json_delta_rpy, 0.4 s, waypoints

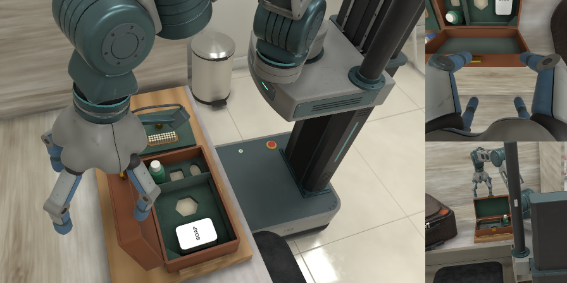R 576 382 276, 23 1 -97, 65 74 16, 124, tips 0 -72 157, 71 0 157, 0 71 158, -71 0 157. Base. Camera 503 662 698, -21 -59 -78, -96 27 5

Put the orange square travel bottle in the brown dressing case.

{"arm": {"position": {"x": 5.7, "y": -84.9, "z": 10.7}, "rotation": {"roll": 0.7, "pitch": 4.1, "yaw": -5.9}, "grip": 0.67, "thumb": {"thumb_x": 0.0, "thumb_y": 0.3, "thumb_z": 0.0}, "index": {"index_x": -20.4, "index_y": 0.0, "index_z": 0.1}, "middle": {"middle_x": 0.0, "middle_y": -18.6, "middle_z": 0.0}, "ring": {"ring_x": 20.4, "ring_y": 0.0, "ring_z": 0.1}}, "base": {"forward": 0.1, "left": 0.0, "turn_left": 0.0}}
